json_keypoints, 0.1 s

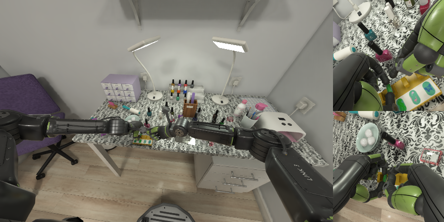R 429 168 825, -42 84 -35, 78 14 -61, 0, tips 33 78 95, 29 110 122, 5 40 64, -10 37 59, -22 37 55. L 470 209 779, -1 -10 -100, -100 6 1, 7, tips 17 -31 107, 18 -61 108, 6 -45 64, -10 -42 57, -22 -41 52. Base. Head 7 42. Camera 106 12 1328, 73 9 -68, 12 -99 0
{"right": {"points": [479.2, 67.7, 866.7, 420.8, 166.8, 831.2, 436.4, 169.6, 819.0], "thumb": [32.8, 78.3, 94.6], "index": [29.0, 110.0, 121.5], "middle": [5.2, 40.3, 64.1], "ring": [-9.8, 37.3, 58.6], "little": [-22.1, 37.3, 54.7]}, "left": {"points": [471.4, 220.1, 898.7, 456.4, 209.3, 779.4, 483.2, 207.8, 779.2], "thumb": [17.3, -30.9, 106.7], "index": [18.0, -60.9, 108.4], "middle": [6.5, -44.5, 63.9], "ring": [-10.4, -42.0, 57.3], "little": [-21.7, -41.5, 52.3]}, "base": [0.0, 0.0, 0.000], "head": [0.120, 0.739]}

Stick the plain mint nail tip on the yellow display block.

{"right": {"points": [478.2, 69.0, 863.8, 419.7, 168.4, 829.1, 435.3, 171.3, 816.9], "thumb": [32.8, 77.8, 94.9], "index": [28.8, 110.5, 121.5], "middle": [5.2, 39.9, 64.1], "ring": [-9.9, 37.4, 58.5], "little": [-21.8, 37.3, 54.9]}, "left": {"points": [470.4, 217.9, 894.5, 460.1, 207.6, 775.0, 480.1, 207.1, 775.0], "thumb": [16.9, -33.3, 105.2], "index": [19.0, -55.7, 105.9], "middle": [6.5, -44.6, 64.0], "ring": [-10.6, -42.2, 57.1], "little": [-21.4, -41.4, 52.2]}, "head": [0.118, 0.738]}
